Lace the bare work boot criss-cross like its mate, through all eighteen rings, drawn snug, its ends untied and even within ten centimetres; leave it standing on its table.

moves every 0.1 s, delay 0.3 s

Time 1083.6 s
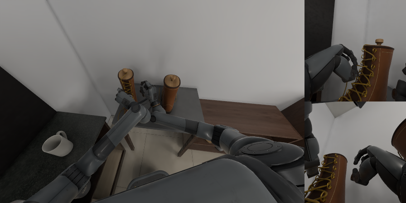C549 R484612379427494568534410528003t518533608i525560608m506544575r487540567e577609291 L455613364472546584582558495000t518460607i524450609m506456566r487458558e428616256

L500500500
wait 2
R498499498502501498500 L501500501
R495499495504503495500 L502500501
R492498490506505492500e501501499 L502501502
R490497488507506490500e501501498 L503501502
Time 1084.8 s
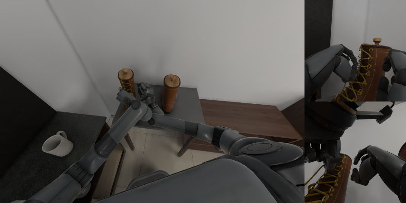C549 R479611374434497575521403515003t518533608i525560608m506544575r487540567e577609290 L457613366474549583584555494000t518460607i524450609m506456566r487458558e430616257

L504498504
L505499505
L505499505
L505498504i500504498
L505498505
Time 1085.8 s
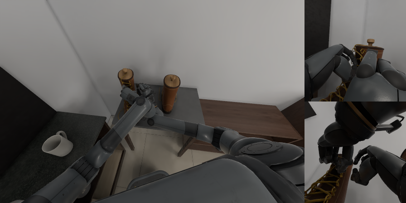C549 R478610373435498576518402512003t518533608i525560608m506544575r487540567e577610289 L461612370474548583584555495000t518460607i524450609m506456566r487458558e435614261

Lm500500502
hold
R499500500501500500500t500501499 Lr500500501
R495500501502498499500t500503498i500498499m500500498r500500498
R490500502503497498500t500500499i500500501m500500501r500501500
R487500503504496498500t500502499i500498499m500500499r500500499
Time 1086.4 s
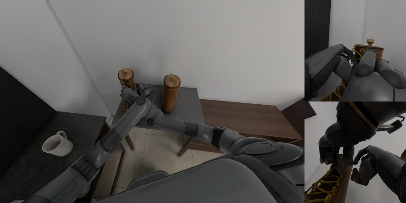C549 R478610373435497576518402512003t518533608i525560608m506544575r487540567e577610289 L462612370474548583584554495000t517461608i524450609m506456568r487459560e435614262

R486500505504496499500t500503499i500498499m500500497r500500497
R488500506t500500501i500500501m500500501r500500501
R492499506i500501501m500500501
R496500504
R498500503
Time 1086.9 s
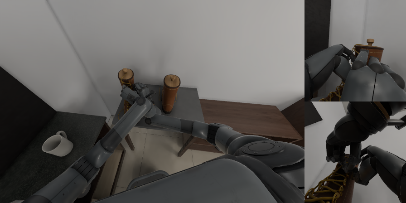C549 R472610374430494572515401507000t518536606i525558608m506544573r487540565e572609293 L462612370474549583584555494000t517461608i524450609m506456568r487459561e435614262

Rt500499500
hold
hold
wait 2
Rt500504500i500496500
Rt500505500i500495500
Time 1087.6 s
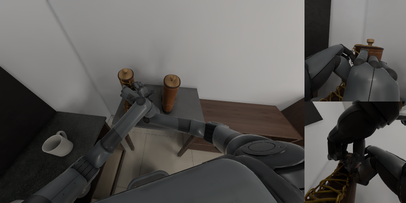C549 R470610376430494572515401507001t517534607i525559609m506544575r487540567e569609295 L462612370474548583584555494000t517461608i524450609m506456568r487459561e435614262

hold
Rt500504500i500495500
Ri500495500
Rt500503500i500495500
Rt500504500i500494499
Ri500494498
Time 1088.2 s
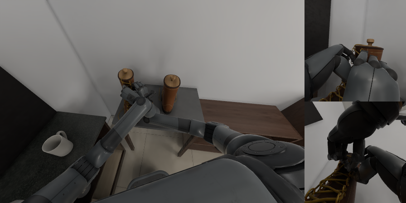C549 R470610376430494572515401507000t518538608i525554609m506544575r487540567e569609295 L462612370474548583584555494000t517461608i524450609m506456568r487459561e435614262

Rt500502498i500497497r500500499
Rt500504497i499495496m500500498r500500497
Rm500500497
Rr500500497
Ri500496498m500500497r500500497
Rm500500497
hold
Rr500501499
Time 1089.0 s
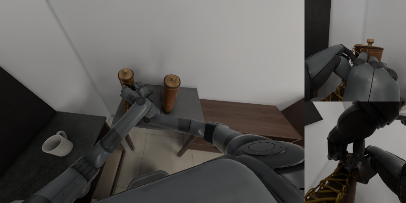C549 R470610376430494572515401507000t517539608i524551609m506544572r487541564e569609295 L462612370474548583584555494000t517461608i524450609m506456568r487459561e435614262

Rm500500499
hold
Rr500500499
R501500500m500500499
hold
R502500500
R504499501r500500499
R504499501m500500499
R504499502t501505498i500496497
Ri500495497m500500499r500501499
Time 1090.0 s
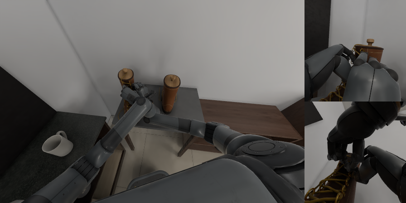C549 R471610376430494572515401507000t517539608i524551609m506544568r487541560e570609295 L462612370474548584584554494000t517461608i524450609m506456568r487459561e435614262

Rm500500499 Lt501496499
Rt500505498m500501498r500501499 Lt501496498
Rr500500499 Lt501495498i500503497m500500499r500500499
Li500504497m500500498r500499498
hold
Lm500500498r500499498
Li500503498r500500499
Lt500499499i500499499m500500503r500501502
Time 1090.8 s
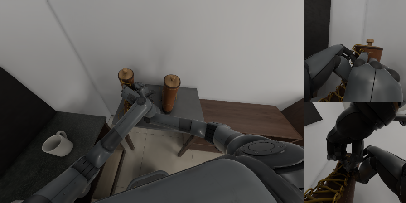C549 R471610376430494572515401507000t518539608i524550609m506545565r487542558e571608295 L462612371474548584584554494000t518461608i524451609m506456567r487458559e435614262

Lt500502500i501493500m500500506r500501505
Lt500504500i501491500m500500506r500501506
Lt500504500i501491501m500500506r500501506
Li501493501
Lt500501500i501494502
Li501495502
Li500495502
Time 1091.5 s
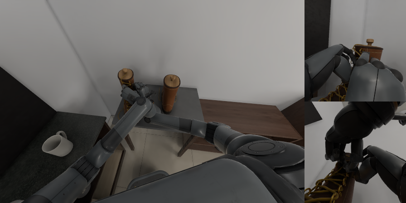C549 R472610376431494572515401507000t518539608i524550609m506545565r487542558e571608295 L462612370474549583584555494000t517465608i525445608m506456572r487459565e435614262

L498500500
L498500498
R500500500 L499498495e496500500
R502500499 L499498491t500502500i501495501
R505500498 L496498486
R509498498 L492500482
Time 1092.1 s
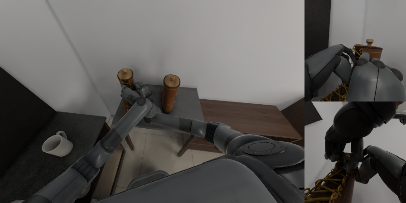C549 R472610376430494572515401507000t518539608i524550609m506545565r487542558e571608295 L462612370474548584583555494001t517466608i525441609m506456575r487460567e435615261

R513497499 L486503481i500502500
R516497500 L481506482i500503499
R514498500 L481507485i500503499
R510498500e509495501 L484506489
R506499500 L490504494i500501500
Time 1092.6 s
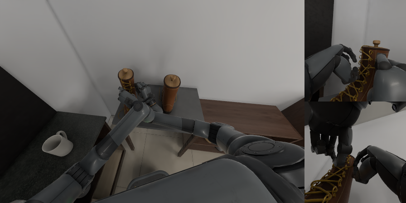C549 R476609376430494572515401507000t518539608i524550609m506545565r487542558e574608293 L459612362474549583584555494005t517468608i525436610m506456575r487460567e430617256

L496501497
L499500499
hold
hold
L499501501500502499500t500499500i500501500
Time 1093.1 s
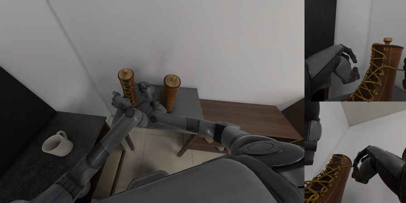C549 R481608376430495572515401507000t518539608i524550609m506545565r487542558e579606293 L452614357474549584584554494003t517468608i525439609m506456575r487460567e424618249

L498503501500506498500t500498499i500502499
L497504502500511497500t500499500i500501500e481496491
L496505503501514496500t500498499i500502499e475494488
L495506504501517495500t500500501i500500501
L495506504500518494500t500500501
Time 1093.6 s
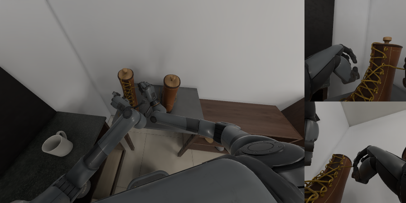C549 R480608376430494572515401507000t518539608i524550609m506545565r487542558e578606293 L451616357480549585584553489002t517467607i525441609m506456575r487460567e422618248

L495506505500518494500t500501500
L495507505501518494500
L495507505501519494500
L495507505501519494500
L494507505501518495500
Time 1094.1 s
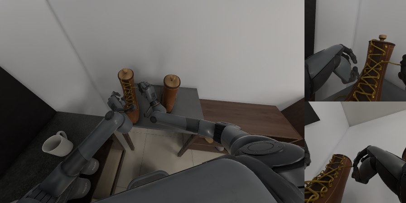C549 R480608376430494572515401507000t518539608i524550609m506545565r487542558e578606293 L450619360512549586581545463001t517467608i525441609m506456575r487460567e408614241

L494507506500518495500
L495507506500519494500
L495506506501518494500
L495506505501515496500e485482506
L496505504500512497500e487482509
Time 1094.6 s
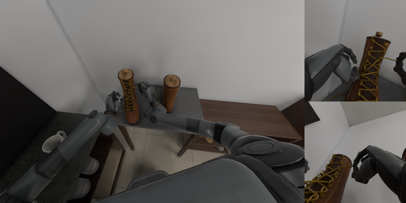C549 R480608376430494572515401507000t518539608i524550609m506545565r487542558e578606293 L449623363546545577568538437002t517467607i525441609m506456575r487460567e394605237

L498503503500507498500e491487507
L500501501500503499500
L500500500
hold
hold
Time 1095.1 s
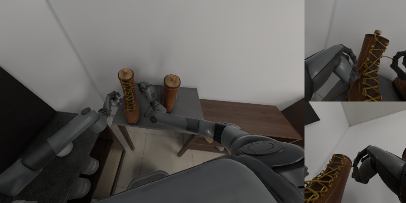C549 R480608376430494572515401507000t518539608i524550609m506545565r487542558e579606293 L448625365564540565556534424002t517467607i525441609m506456575r487460567e387596240

hold
L502501502
L505501504e499496509
L507502507499500501500e499494513
L508503508e502496513
L507503506
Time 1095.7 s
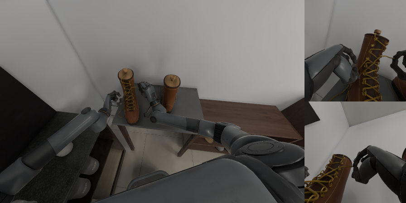C549 R480608376430494572515401507000t518539608i524550609m506545565r487542558e579606293 L448625365564541565555534424002t517467607i525441609m506456575r487460567e387596241

L503502503
L501500501
hold
hold
hold
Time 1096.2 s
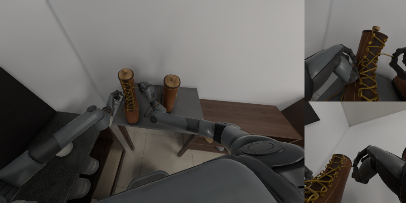C549 R480609376430494572515401507000t518539608i524550609m506545565r487542558e578606293 L451627368564542565555534424002t517467607i525441609m506456575r487460567e388595246

L501500501
L501501501
L501501502
L502501502
L502501502
L501501501
L502501501
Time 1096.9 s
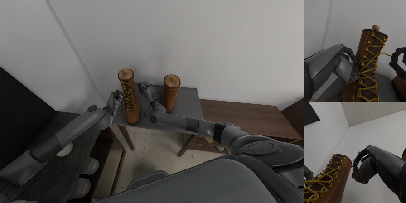C549 R480608376430494572515401507000t518539608i524550609m506545565r487542558e578606293 L452627369564542565555534424002t517467607i525441609m506456575r487460567e388595247

L502501502
L500500500t500500501
hold
Lt500499501
hold
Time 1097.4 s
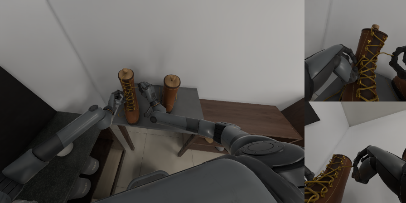C549 R480608376430494572515401507000t518539608i524550609m506545565r487542558e579606293 L452627370564542565555534424002t517467607i525441609m506456575r487460567e389595248

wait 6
Lt500499500i500502500
Lt500495500i500506500
hold
Li500506500
Lt500496500i500506499
Li500506499
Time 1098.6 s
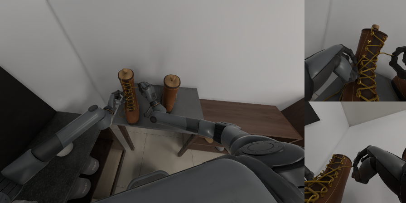C549 R480608376430494572515401507000t518539608i524550609m506545565r487542558e578606293 L452627369564542565555534424000t517464608i525444610m506456575r487460567e389595247

Lt500496500i500505498
Lt500499499i500503498
Lt501495497i500505496m500500498r500500498
Lm500500497r500500497
hold
Lm500500497r500500497
Lm500500497r500500497
Lm500500497
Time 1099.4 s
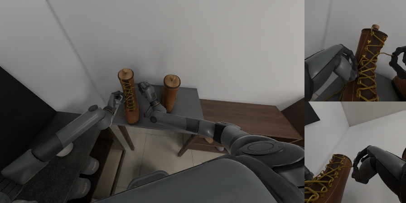C549 R480608376430494572515401507000t518539608i524550609m506545565r487542558e578606293 L452627369564542565555534424000t517462608i524449610m506456572r487460564e389595247

Lm500500497r500500497
Lm500500497
Lm500500497r500499498
L499499499
L498498498m500499498r500499499
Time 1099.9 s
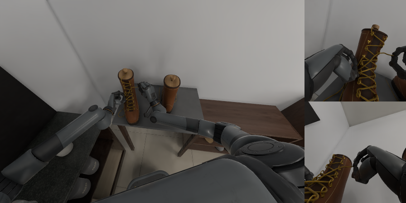C549 R480608376430494572515401507000t518539608i524550609m506545565r487542558e578606293 L452627370564542565555534424000t517462608i524449610m506456568r487460560e389595247

L496498497r500499499
L496498496
L497498497
L499498498
hold
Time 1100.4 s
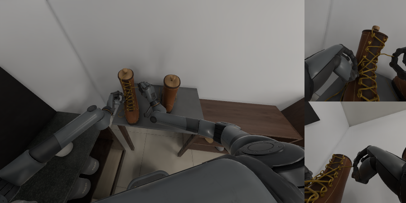C549 R480608376430494572515401507000t518539608i524550609m506545565r487542558e578606293 L451626368564542565555534424000t517462608i524449610m506455565r487458558e388594246

L500500500
hold
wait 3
L502498498
L504495495
L506492491
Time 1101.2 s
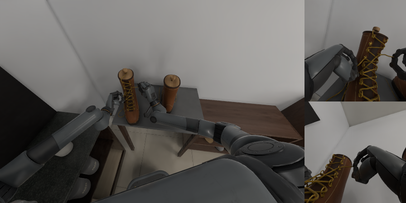C549 R480608376430494572515401507000t518539608i524550609m506545565r487542558e578606293 L451626368564542565555534424000t517462608i524449610m506455565r487458558e387594246

R501499498 L508490488
R504496495 L508490488
R506493491 L507491490
R509488487501500499500 L505494494
R512481484502500499500 L502497497
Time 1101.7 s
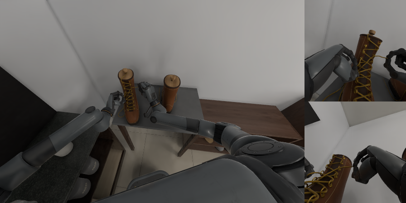C549 R481608375430494572515401507000t518539608i524550609m506545565r487542558e579606293 L454622364564542565555534424000t517462608i524449610m506455565r487458558e386592244

R513474482502499498500 L501499499
R513468481503499497500e527486492
R512463482505499497500e526482495
R511459484507499496500
R509458486508498494500
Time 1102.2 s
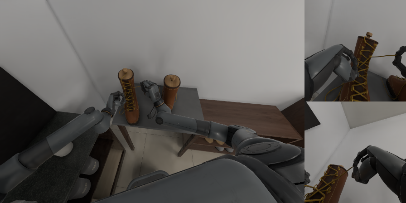C549 R486598367430495571512401505000t518539608i524550609m506545565r487542558e588604288 L455620361564542565555534424000t517462608i524449610m506455565r487458558e385591243

R507457488508498493500
R506456491509498493500e518474503
R505456493511497492500e517470506
R504455495512497491500e515469506
R503455497512497491500e514468506
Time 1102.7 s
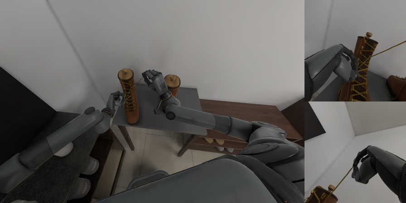C549 R491575359427494568502400492000t518539608i524550609m506545565r487542558e601593285 L455620361564542565555534424000t517462608i524449610m506455565r487458558e385591243

R502455498513497490500e510467508
R501455500514497489500e508466508
R500455502514497489500e506466508
R499456504514497489500e503463510
R499457506514498489500e500466510
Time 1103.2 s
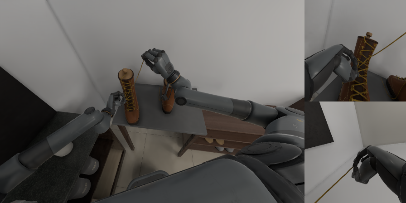C549 R492551357422493562485406470000t518539608i524550609m506545565r487542558e609576289 L455620361564542565555534424000t517462608i524449610m506455565r487458558e385591243

R498458507514498488500
R497458508514497488500
R496459510514497488500
R495459512514497489500
R494459514514497489500
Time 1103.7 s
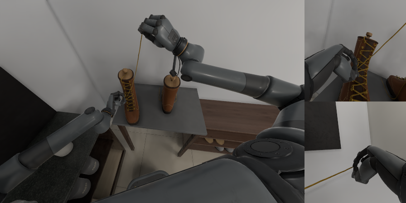C549 R491527359418495556467423445000t518539608i524550609m506545565r487542558e610557294 L455620361564542565555534424000t517462608i524449610m506455565r487458558e385591243

R493462514513497489500
R494467513511497490500
R496477509507498493500
R498487504504499496500
R500495501
